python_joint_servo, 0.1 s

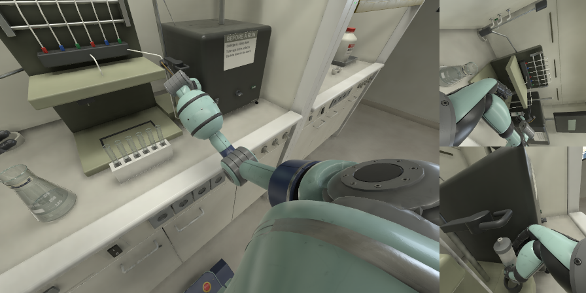R joints 46 13 -8 83 -24 -83 103, 748 -376 180, 77 0 -64, 1 -100 0, 29, tips 15 25 124, 21 69 126, 4 68 125, -12 64 122. L joints 26 27 -3 141 56 -68 120, 472 98 350, 20 -96 17, -91 -12 40, 96, tips 15 12 123, 21 -106 124, 4 -106 125, -13 -107 122. Torso joints 450. Camera 114 -52 501, 56 -47 -68, -63 -77 1
right.servo_j([0.811, 0.225, -0.146, 1.456, -0.426, -1.456, 1.798])
right.gripper.move(0.029)
right.move_thumb(0.015, 0.025, 0.124)
right.move_index(0.021, 0.069, 0.126)
right.move_middle(0.004, 0.068, 0.125)
right.move_ring(-0.012, 0.064, 0.122)
left.servo_j([0.453, 0.473, -0.056, 2.460, 0.980, -1.184, 2.091])
left.gripper.move(0.096)
left.move_thumb(0.015, 0.012, 0.123)
left.move_index(0.021, -0.106, 0.124)
left.move_middle(0.004, -0.106, 0.125)
left.move_ring(-0.013, -0.107, 0.122)
torso.move(0.450)

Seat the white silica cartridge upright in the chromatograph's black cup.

right.servo_j([0.848, 0.213, -0.150, 1.379, -0.434, -1.419, 1.811])
right.gripper.move(0.014)
right.move_thumb(0.017, 0.040, 0.121)
right.move_index(0.020, 0.059, 0.123)
right.move_middle(0.004, 0.064, 0.124)
